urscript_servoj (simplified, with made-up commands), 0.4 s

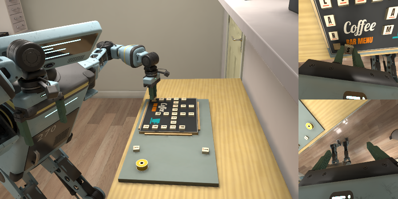R joints 163 50 -87 114 -51 109 -109, 367 -227 1136, 0 0 -100, 0 -100 0, 110. L joints 108 114 -78 125 95 -85 12, 280 535 878, 1 -1 -100, 1 -100 1, 26. Torso joints 340. Base. Camera 929 -628 1505, -45 78 -44, 88 47 -7
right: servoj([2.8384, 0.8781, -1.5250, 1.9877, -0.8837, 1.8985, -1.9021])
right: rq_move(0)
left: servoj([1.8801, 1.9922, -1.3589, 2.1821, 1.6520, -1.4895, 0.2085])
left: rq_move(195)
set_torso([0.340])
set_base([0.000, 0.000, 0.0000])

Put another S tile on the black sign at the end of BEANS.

right: servoj([2.8366, 0.8788, -1.5263, 1.9898, -0.8852, 1.8969, -1.9022])
left: servoj([1.8694, 2.0448, -1.4134, 2.1006, 1.6378, -1.4420, 0.3969])
left: rq_move(255)
set_base([0.000, 0.000, 0.0003])
